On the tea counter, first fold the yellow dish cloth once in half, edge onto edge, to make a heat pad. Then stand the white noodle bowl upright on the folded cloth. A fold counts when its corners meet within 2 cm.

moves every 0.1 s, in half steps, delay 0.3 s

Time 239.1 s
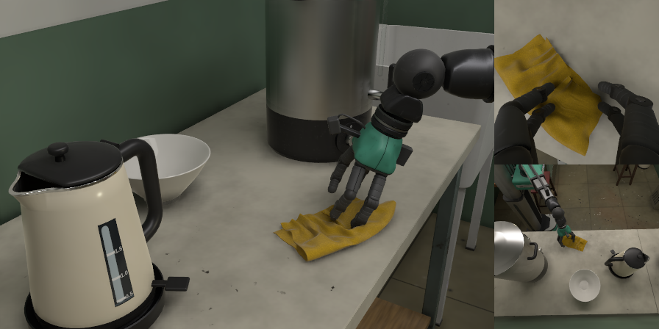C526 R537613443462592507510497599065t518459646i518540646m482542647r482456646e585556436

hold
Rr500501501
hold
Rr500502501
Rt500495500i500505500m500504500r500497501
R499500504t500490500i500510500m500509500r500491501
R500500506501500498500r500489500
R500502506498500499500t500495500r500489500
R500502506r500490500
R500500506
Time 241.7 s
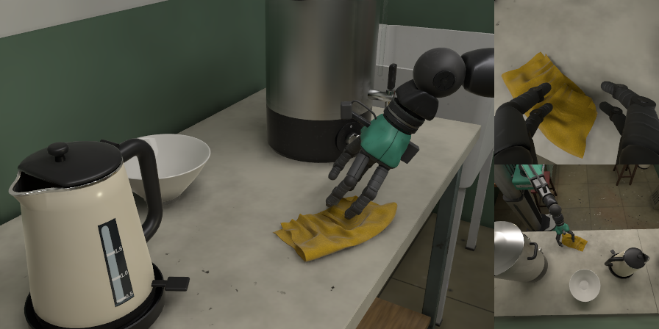C526 R535607444446583514526501596075t518454647i518545646m482545647r482453646e592556432

R472498488499552502500t500501500i500503500m500503500r500499500
R472500488500552500500t500498500r500495500
R472504488499550497500
R472504488497548497500
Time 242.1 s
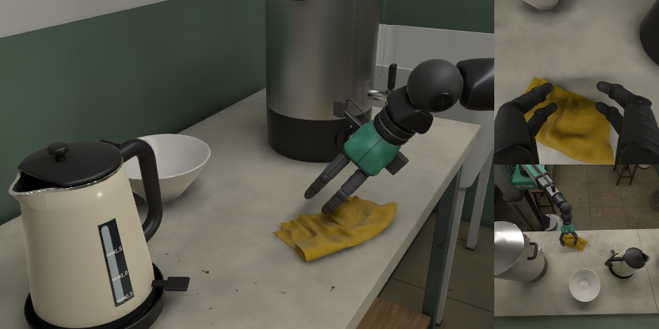C526 R529605442453581535560501580065t518458647i518538646m482539646r482460647e582556420

R477506492497540497500
R485506495494528498500
R492504497496516499500
hold
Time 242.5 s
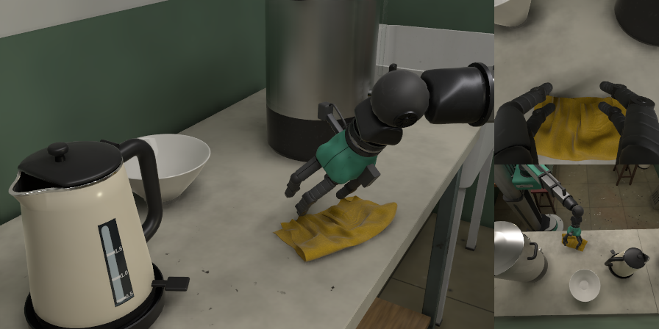C526 R524606440469582549585501552072t518456647i518544646m482544647r482456647e566556412

hold
hold
hold
R501506503494498498500
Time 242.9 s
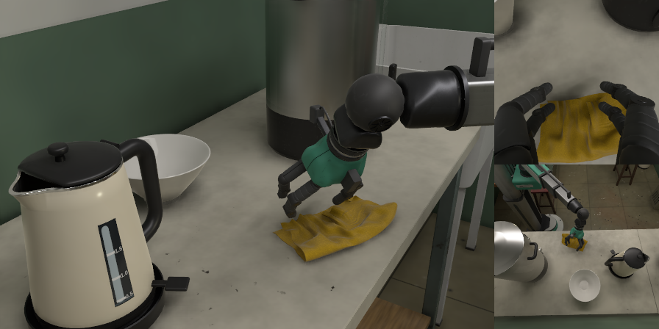C526 R523607440475583550590501543072t518456647i518544646m482544647r482456647e563556411

R501512504489500496500
R498516506486500493500
R497518503484500492500
R499516504484500492500
R501512503487500493500
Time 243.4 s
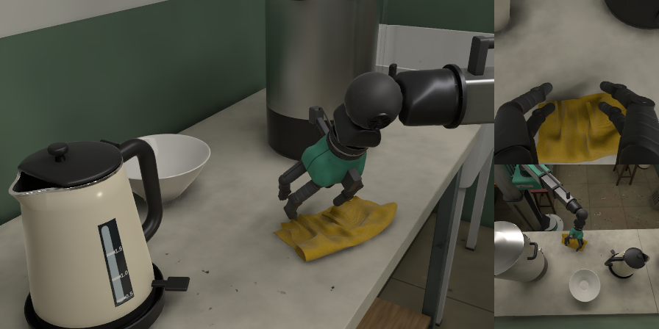C526 R523609440477586545590501544072t518456647i518544646m482544647r482456647e561556414

R500508500491500497500
R499506502492500497500
R499504502
hold
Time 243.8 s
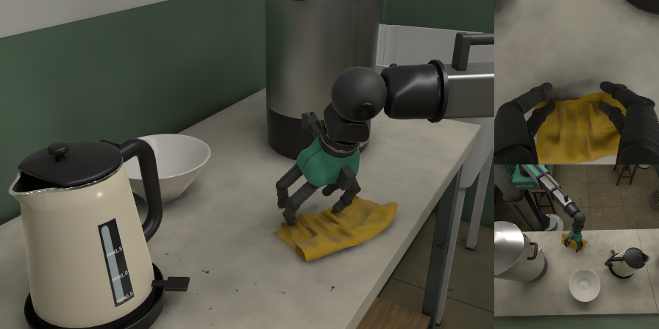C526 R523612440481591536590501544072t518456647i518544646m482544647r482456647e559556419

Rm500501500
hold
hold
R496502499498500499500t500492500i500509500m500510500r500492500
R494502498499500497500t500488500i500513500m500516500r500488500
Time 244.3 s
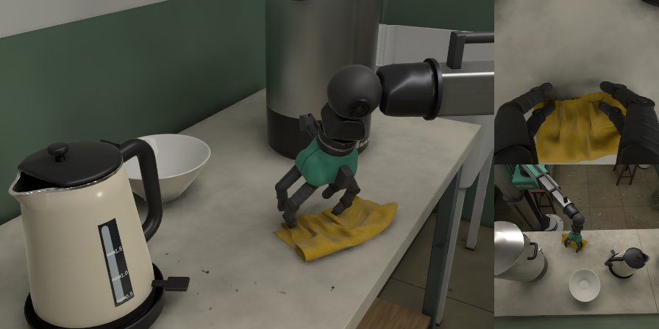C526 R523613440483593534590501544072t518456647i518544646m482544646r482456647e558556420

R492502497m500518500r500488500
R494502498m500516500r500490500
R494502498t500498500m500511499r500491500
R492500497m500508499r500492499
R492500497
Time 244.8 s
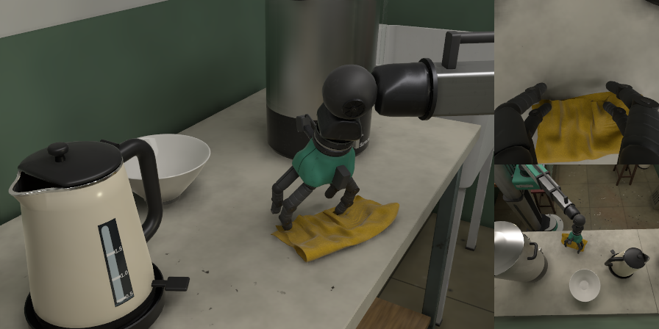C526 R521613440484593533590500544094t518445647i518555647m482557647r482447647e556556420

R494500498m500504499r500495499
R496500499m500502499
R496500499m500499500r500499500
R497500497m500498500r500501500
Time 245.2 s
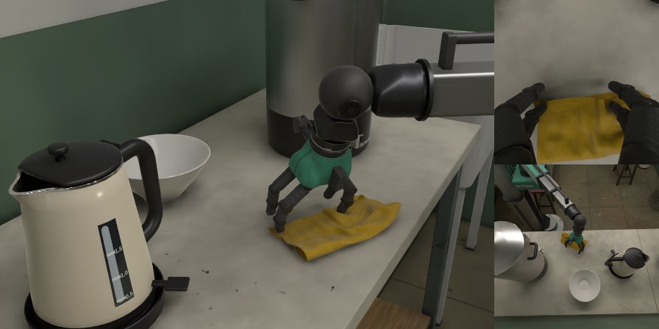C526 R520613439484593533590500544097t518444647i518556646m482563646r482441646e555556420

Rm500496500
R500500500m500496500r500503500
Rm500495500r500503500
Rm500496501r500503501
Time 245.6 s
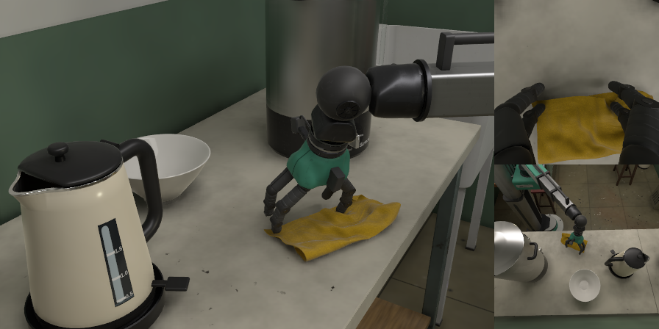C526 R520613439484593533590500544097t518444647i518556646m482562646r482440646e555556419

Rm500496501
hold
Rm500497501
R500502500498500499500r500502500
hold
R498502499497500501500m500497501
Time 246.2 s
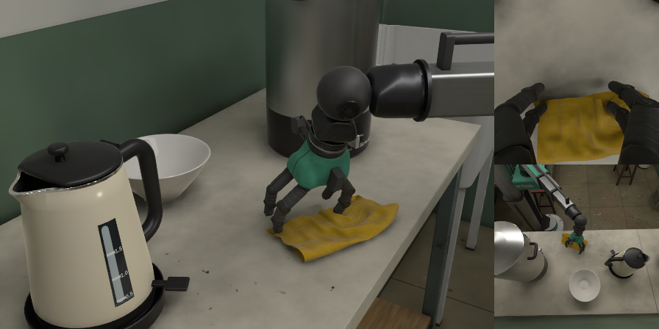C526 R520613439484593533590500544097t518444647i518556646m482557646r482442647e555556419

R498502499497500501500r500502500
Rm500496501r500502500
hold
hold
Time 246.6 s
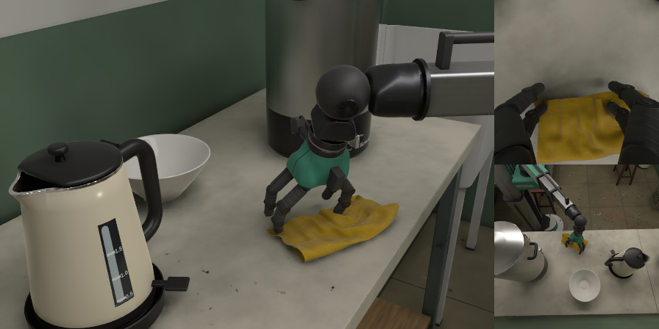C526 R520613439484593532590500544097t518444647i518556646m482558646r482443646e554556420

R498502499497500501500t500492500i500508500m500504501r500494501
Rm500506501r500492501
Rm500507501r500491501
R496502501m500507501r500494500
R496502501
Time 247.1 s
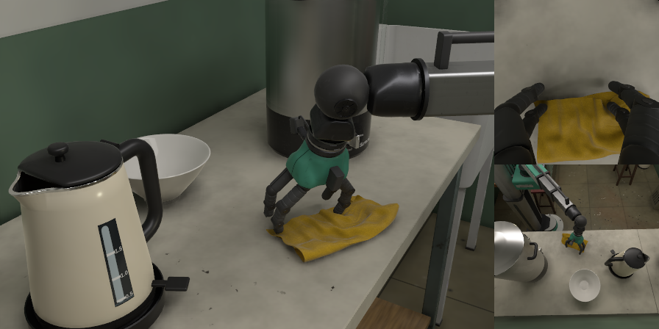C526 R520613439485594531590500544105t518439647i518560647m482558646r482441646e553556420

R496504501m500506500
hold
Rm500506499
Rr500495499
